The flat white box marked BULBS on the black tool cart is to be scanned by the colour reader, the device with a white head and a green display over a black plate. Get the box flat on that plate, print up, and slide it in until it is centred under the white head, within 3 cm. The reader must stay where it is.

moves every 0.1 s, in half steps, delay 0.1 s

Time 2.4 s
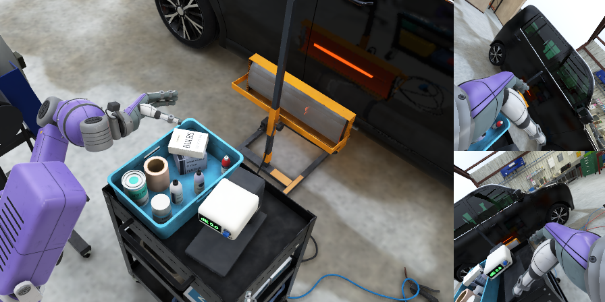C551 R504768351479544587597500524096t515488623i521606624m504606625r487607622e447803277 L470723464597519513516482403096t515512623i521394624m504394625r487393622e384749479

hold
R500494500e499490492 L500496500
R500482500e496470476 L498484501e497484499
R497468499e494450468 L497468499e494466500
R497456499e493438471 L497456499e489450497
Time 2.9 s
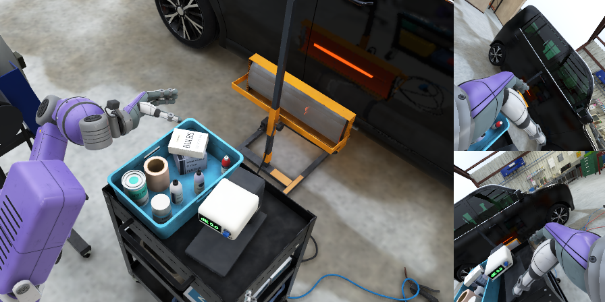C551 R504765351479544587597500524096t515488623i521606624m504606625r487607622e447800275 L470721465597519513516482403096t515512623i521394624m504394625r487393622e384748479

R500446500e496432476 L498448501e484436497
R500446500499500498500e498434480 L498448501499500498500e484436497
R500456500e496444487 L500454500e489446497
R502460499e494448489 L500458500e493452498
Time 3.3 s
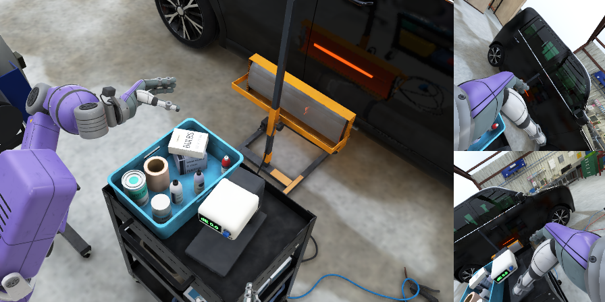C551 R503754351479544587597499524096t515488623i521606624m504606625r487607622e446787270 L469710464598518513516482403096t515512623i521394624m504394625r487393622e381736478

R500460500e495450491 L500460500e493452498
R500458500e495450491 L500460500e493452498
R500458500e496450493 L500458500e493450498
R500458500e496448493 L500458500e495450497
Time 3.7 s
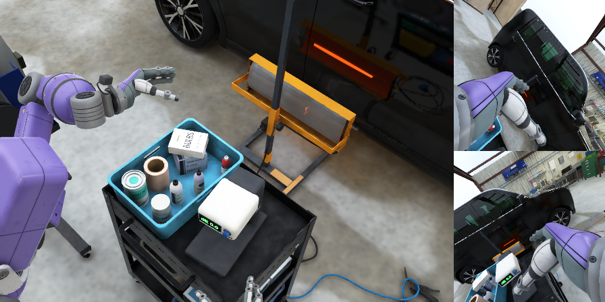C551 R504746351479544587597499524096t515488623i521606624m504606625r487607622e445775268 L469702465598518513516482403096t515512623i521394624m504394625r487393622e379725478

R500460500e496448493 L502458499e495452497
R502458499e495448491 L502458499e495450497
R502468499e493452492 L502466499501500502500e497458499
R500480500501500502500e489460493 L502478499e501470502
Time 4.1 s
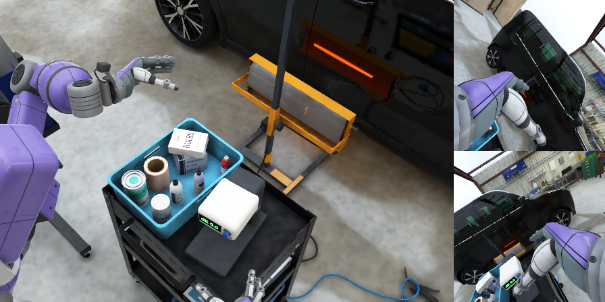C551 R504736351479544587597499524096t515488623i521606624m504606625r487607622e444764266 L469692464598518513516482403096t515512623i521394624m504394625r487393622e378714477

Re492480494 L503494501
hold
R502502499
hold
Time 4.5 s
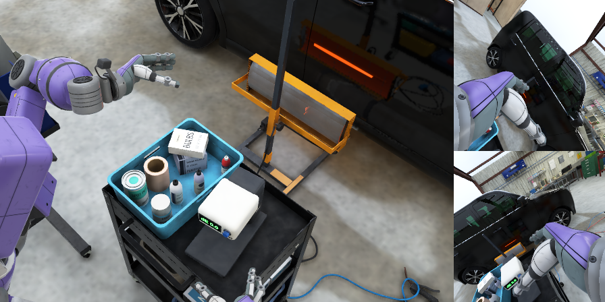C551 R504736351478544587597500524096t515488623i521606624m504606625r487607622e442759265 L470691465597519513516483403096t515512623i521394624m504394625r487393622e378711477

R500498500
L501502502
L499518509501502504500
L497538518502504508500
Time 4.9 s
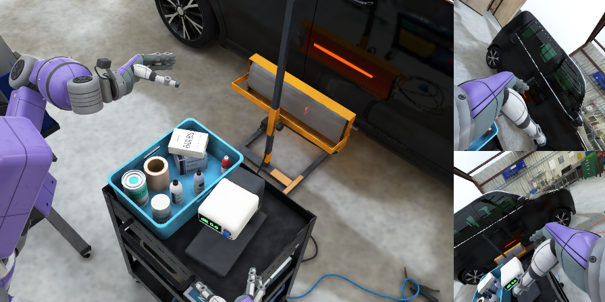C551 R504735351478544587597500524096t515488623i521606624m504606625r487607622e443759265 L470691465597519513516483403096t515512623i521394624m504394625r487393622e378711477

L499562530504508511500
L500582538505510515500e557682494
L501592542505512515500e538676473
L498598545507510517500e505650463
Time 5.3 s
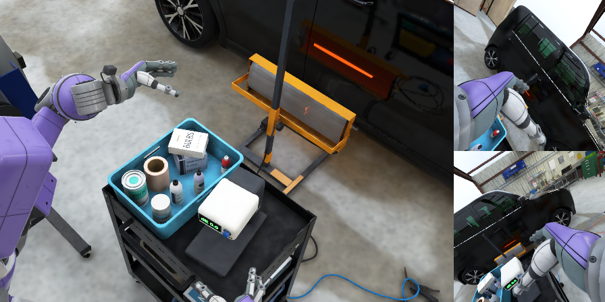C551 R504735351478544587597500524096t515488623i521606624m504606625r487607622e443759265 L470706471596528507511487402096t515512623i521394624m504394625r487393622e387738478

L494598546507510517500e480624458
L494600548508510518500e465604457
L496598547507510517500e459586457
L496598545507510517500e453570458
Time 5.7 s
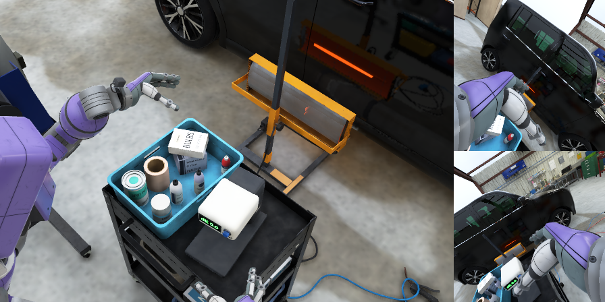C551 R504735351478544587597500524096t515488623i521606624m504606625r487607622e443759265 L469724479593537502505492400096t515512623i521394624m504394625r487393622e384766470

L496600545507510517500e451560459
L497594543509510516500e453544465
L497598543509512516500e454534467
L498598545509512516500e457526470
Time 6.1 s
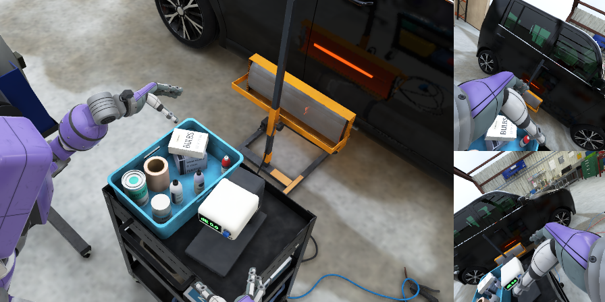C551 R504735351478544587597500524096t515488623i521606624m504606625r487607622e443759265 L468748490587550496496499400096t515512623i521394624m504394625r487393622e374778461

L497596543509510516500e463518476
L499600542511510515500e467512481
L499598542511510515500
L498598540509510514500
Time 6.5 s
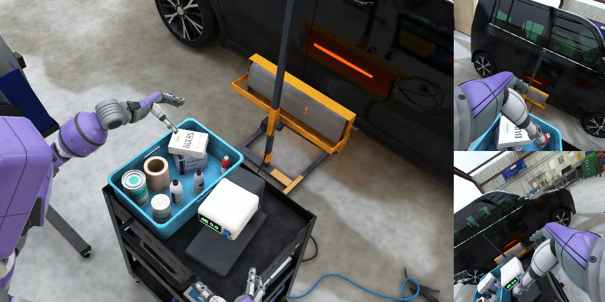C551 R504735351478544587597500524096t515488623i521606624m504606625r487607622e442759265 L467769499580560494488506401096t515512623i521394624m504394625r487393622e366783456

L501594535505510509500
L503586528503506503500
L504566518500504500500
L505544509
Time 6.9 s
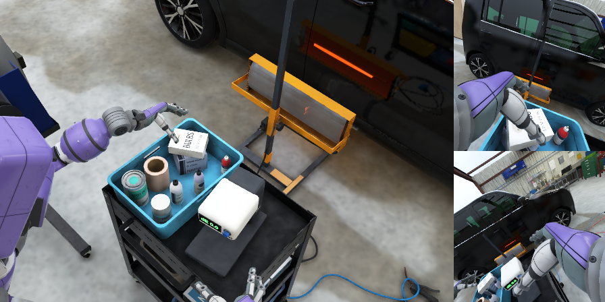C551 R504735351478544587597500524096t515488623i521606624m504606625r487607622e443759265 L467789506576564491481509402096t515512623i521394624m504394625r487393622e362784453

L503520501
L502506499
hold
hold
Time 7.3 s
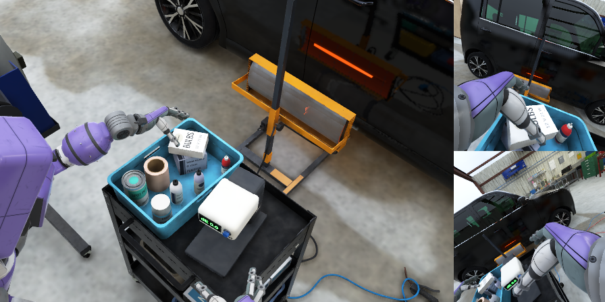C551 R504735351478544587597500524096t515488623i521606624m504606625r487607622e443759265 L468793506576564490480508402096t515512623i521394624m504394625r487393622e362786452

L508518499
L515536500
L516550499
L515550500502500499500
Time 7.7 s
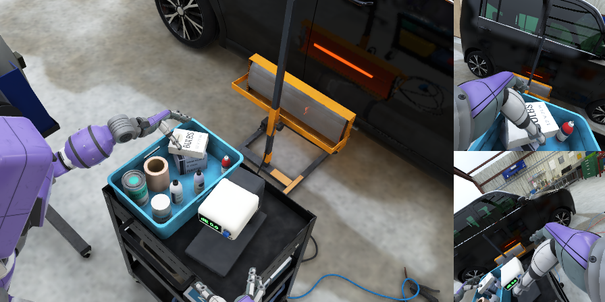C551 R504735351478544587597500524096t515488623i521606624m504606625r487607622e443759265 L469796506576564490480508402096t515512623i521394624m504394625r487393622e364787451

L510546499e508510491
L508536498
L502522499
hold
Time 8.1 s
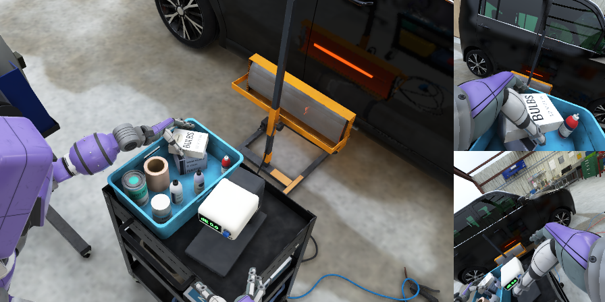C551 R504735351478544587597500524096t515488623i521606624m504606625r487607622e443759265 L472806506576564491480509402096t515512623i521394624m504394625r487393622e366789449

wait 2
Lt500495501i500505501m500506500r500506500
Lt500489501i500511501m500511500r500511500
Lt500489501i500512501m500512500r500512500
Lt500489500i500511500m500512500r500511500
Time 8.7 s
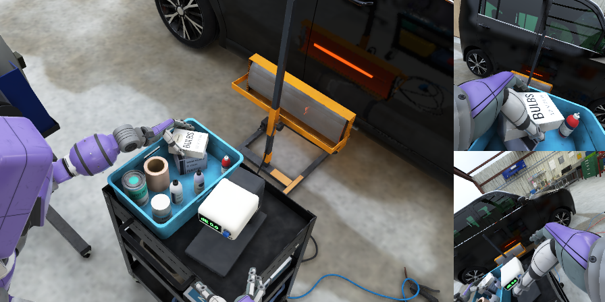C551 R504735351478544587597500524096t515488623i521606624m504606625r487607622e443759265 L472807506576564491481509402087t515505624i521403626m504401625r488401622e366789449

Lt500497501i500500501m500499500r500504500
Lt500491502i500502501m500498500
Lt500486502i500504501m500498500
Lt500487501i500506501m500501500r500502500
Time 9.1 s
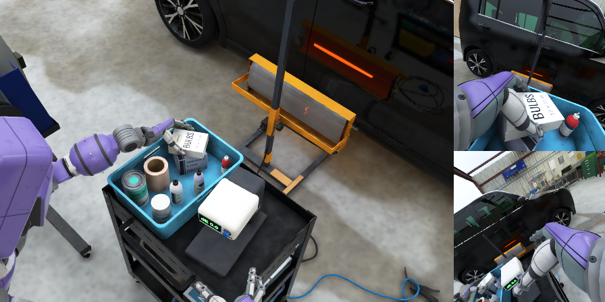C551 R504735351478544587597500524096t515488623i521606624m504606625r487607622e443759265 L472807506576564491481509402082t515501625i521404626m504404625r487406622e366789449

L500498500i500508501m500503500
L500496500i500509501
L500484500r500504500
L500466500
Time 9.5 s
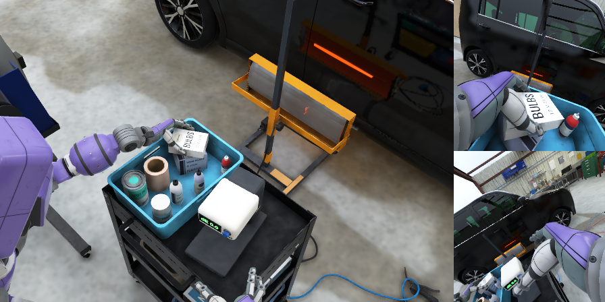C551 R504735351478544587597500524096t515488623i521606624m504606625r487607622e443759265 L472806506576564491481509402080t515500625i521405626m504405625r487406621e366789449

L500446500i500507501
L500430500
L500428500
L502442499
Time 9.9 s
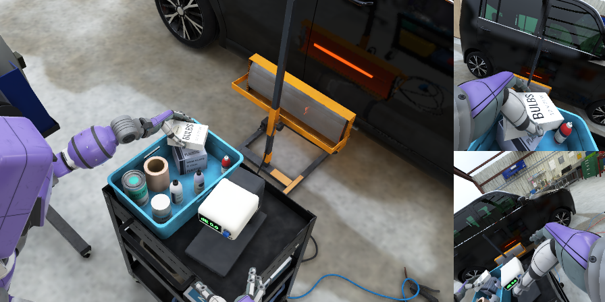C551 R504735351478544587597500524096t515488623i521606624m504606625r487607622e443759265 L472794506576564491481509402080t515500625i521405626m504405625r487407621e366787452

L502462499
hold
hold
hold
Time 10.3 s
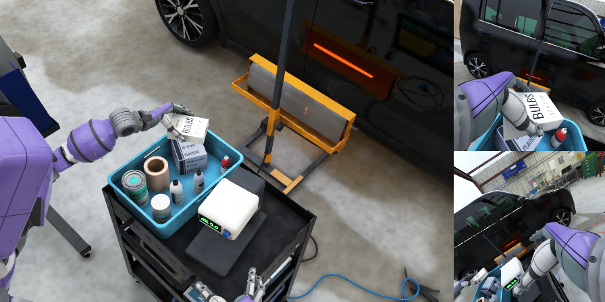C551 R504735351478544587597500524096t515488623i521606624m504606625r487607622e443759265 L472788506576564491481509402080t515500625i521405626m504405625r487407621e366785454

L500498479500492500500
L500496454500484500500
L502496422500476500500e519546448
L504498402501468502500e533554433
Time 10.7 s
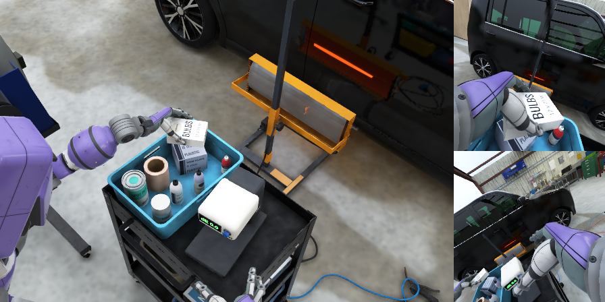C551 R504735351478544587597500524096t515488623i521606624m504606625r487607622e443759265 L472788502577564495486509401080t515500625i521405626m504405625r487407621e367788451

L504500389500462500500e547558418
L504502381500460500500e557554410
L499500380500462500500e555544411
L493498380500464500500e551534410
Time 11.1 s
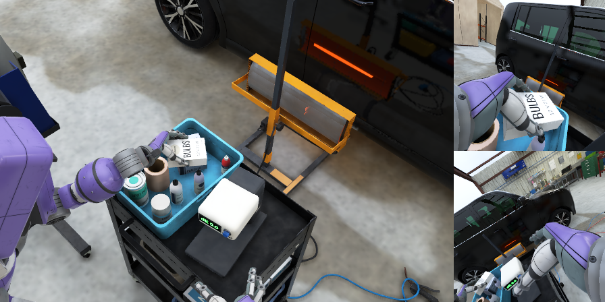C551 R504735351478544587597500524096t515488623i521606624m504606625r487607622e443759265 L472788477575564518515509402080t515500625i521405626m504405625r487407621e376800434

L483494382500468500500e541524418
L475490382500470500500e532516431
L467490385500472500500e527512435
L468494386500476500500e524508429
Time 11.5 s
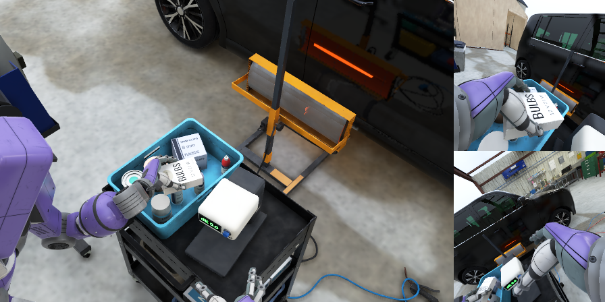C551 R504735351478544587597500524096t515488623i521606624m504606625r487607622e443759265 L467786454569563535538510408080t515500625i521405626m504405625r487407621e384805417

L472502385498478501500e517506421
L478512385499482503500e510502421
L491526385501484502500e509500436
L503542392501488502500e509498444
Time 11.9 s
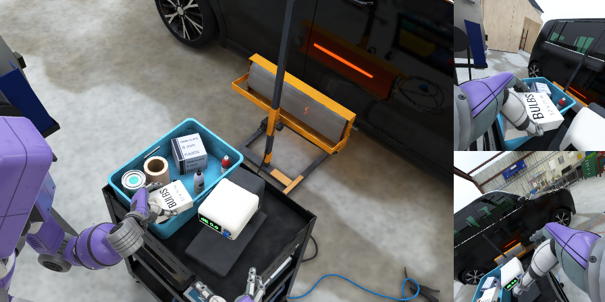C551 R504735351478544587597500524096t515488623i521606624m504606625r487607622e443759265 L461787430562564545552509415080t515500625i521405626m504405625r487407621e388806402

L521558401500490500500e509494444
L537568413498492501500e515492447
L556572434499494503500e532488462
L569572461501496502500e551488484
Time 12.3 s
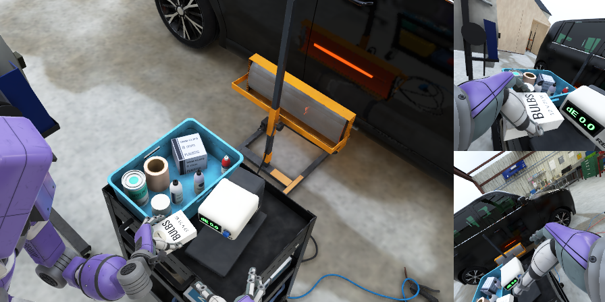C551 R504735351478544587597500524096t515488623i521606624m504606625r487607622e443759265 L466799411559564550559509420080t515500625i521405626m504405625r487407621e390805390

L582562499500494500500e569486513
L589554528498494501500e583482536
L587546543498494501500e580478548
L576546541e572476546
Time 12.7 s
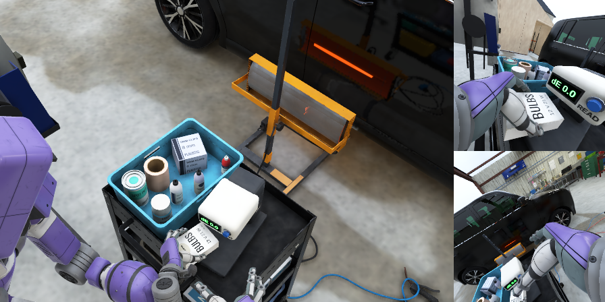C551 R504735351478544587597500524096t515488623i521606624m504606625r487607622e443759265 L483811412556563554563510423080t515500625i521405626m504405625r487407621e404802391

L558552523e548480526
L544556511498504501500e533484510
L535540516e524488509
L531518530e519490515
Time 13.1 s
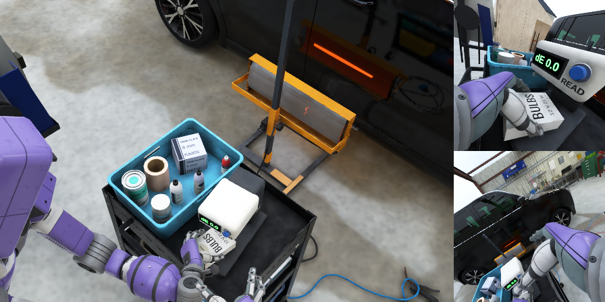C551 R504735351478544587597500524096t515488623i521606624m504606625r487607622e443759265 L495822416555563554563510423080t515500625i521405626m504405625r487407621e415798397

L530506541
L529502545
L525500540
L522498535
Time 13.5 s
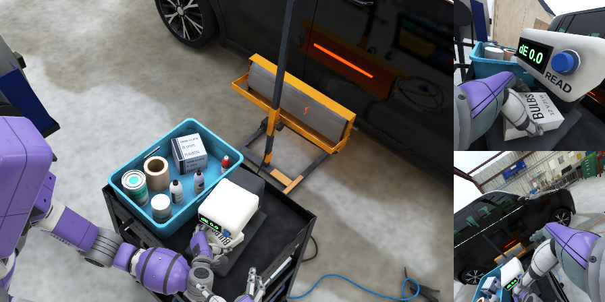C551 R504735351478544587597500524096t515488623i521606624m504606625r487607622e443759265 L501824425556564553563510423080t515500625i521405626m504405625r487407621e420796400

L513500521
hold
hold
hold
Lt500494500i499503500m500501500r500502500
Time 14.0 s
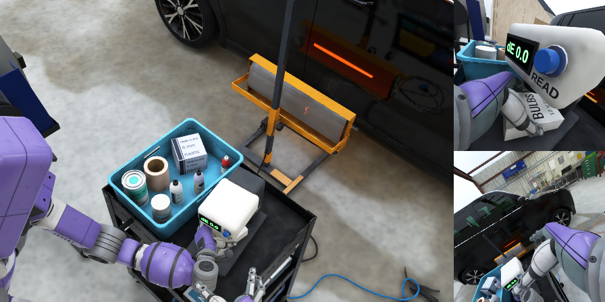C551 R504735351478544587597500524096t515488623i521606624m504606625r487607622e443759265 L504824428556564553562510423080t515500625i521405626m504405625r487407621e422794402

L501500502t501500500i500500501m500501500r500500501
Lt500501500i500499500m500499500r500499500
L503498503t500501500i500498500m500498500r500498500
L500498500t500502501i500498500m500497500r500497499
L495496497t500502500i500497500m500496500r500497500
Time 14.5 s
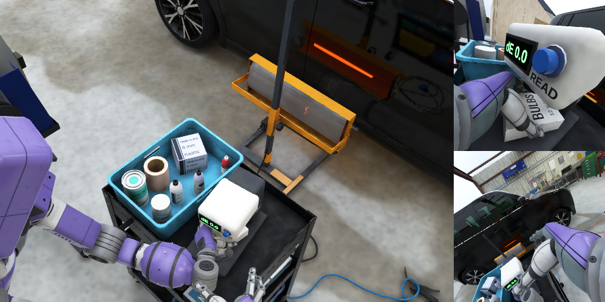C551 R504735351478544587597500524096t515488623i521606624m504606625r487607622e443759265 L504824429556564553562510423084t515503624i521403626m504404625r487405621e422794402

L483492487t500508499i500494499m500491500r500492500
L473486475t500507498i500494498m500492500
L458480455500504500500m500494500r500494500
L448472441500506500500t500503499i500498499r500495500
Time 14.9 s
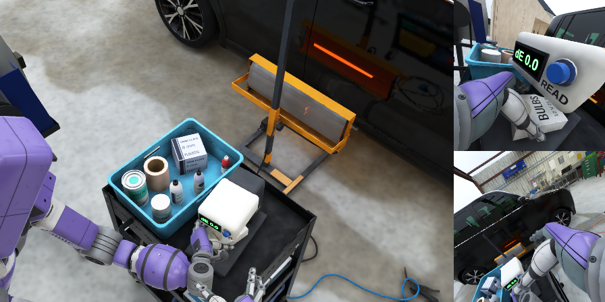C551 R504735351478544587597500524096t515488623i521606624m504606625r487607622e443759265 L501822426556564553562510422096t515509624i521397625m504396625r487398621e419796402

L445458434500506500500
L448444435500508500500t500501500e461518470
L456438441501510502500e462514460
L462438447501512502500e466510454
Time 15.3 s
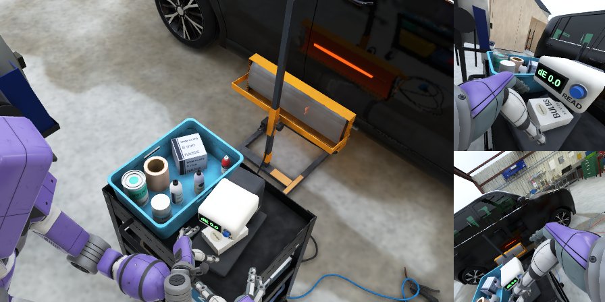C551 R504735351478544587597500524096t515488623i521606624m504606625r487607622e443759265 L489812411559564549557509419096t515512623i521399626m504394625r487393621e411800398

L475450460502508499500e478504463
L483468474502506499500e486502475
L494484487
hold
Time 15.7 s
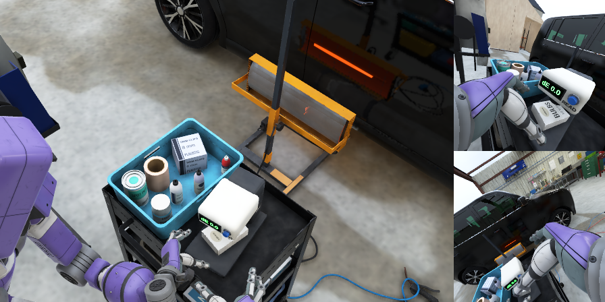C551 R504735351478544587597500524096t515488623i521606624m504606625r487607622e443759265 L483802403562564545552510415096t515512623i521399626m504394625r487393621e405802390

hold
L500500500
hold
hold
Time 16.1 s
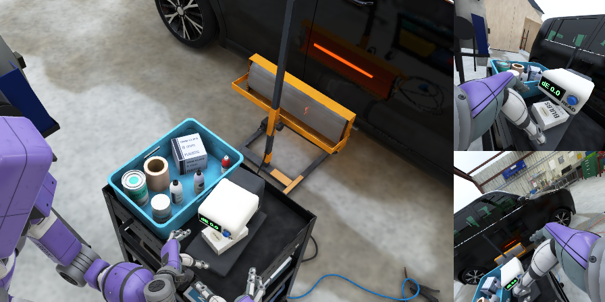C551 R504735351478544587597500524096t515488623i521606624m504606625r487607622e443759265 L483802403562564546552510415096t515512623i521399626m504394625r487393621e405802390

hold
hold
hold
hold
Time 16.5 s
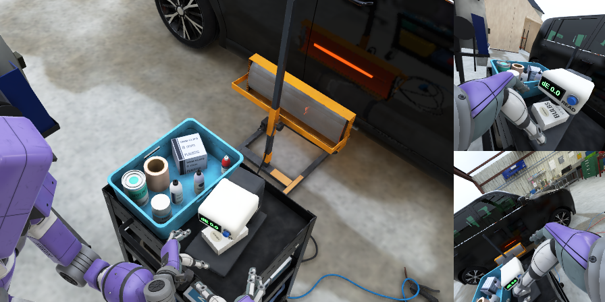C551 R504735351478544587597500524096t515488623i521606624m504606625r487607622e443759265 L483802403562564546552510415096t515512623i521399626m504394625r487393621e405802390

done
